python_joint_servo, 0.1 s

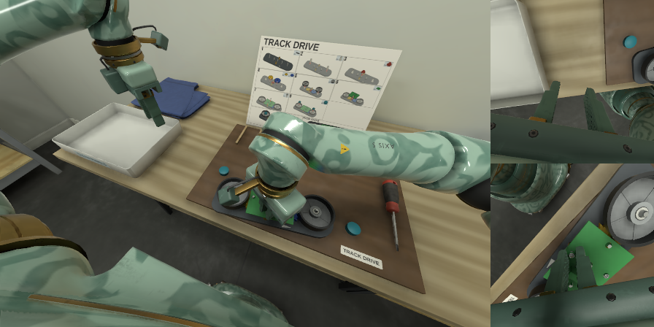R joints 97 6 -87 116 -132 116 104, 337 36 63, 0 0 -100, 55 84 0, 12. L joints 130 74 -98 119 153 -130 71, 408 351 191, 0 0 -100, -39 -92 0, 35. Torso joints 247. Base. Camera 176 28 425, 59 23 -78, 36 -93 0
right.servo_j([1.687, 0.103, -1.510, 2.025, -2.312, 2.031, 1.819])
right.gripper.move(0.012)
left.servo_j([2.276, 1.289, -1.711, 2.077, 2.677, -2.265, 1.232])
left.gripper.move(0.035)
torso.move(0.247)
base.move(0.000, 0.000, 0.000)

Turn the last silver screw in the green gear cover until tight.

right.servo_j([1.762, 0.107, -1.568, 2.027, -2.205, 1.916, 1.342])
left.servo_j([2.277, 1.290, -1.711, 2.077, 2.677, -2.265, 1.232])
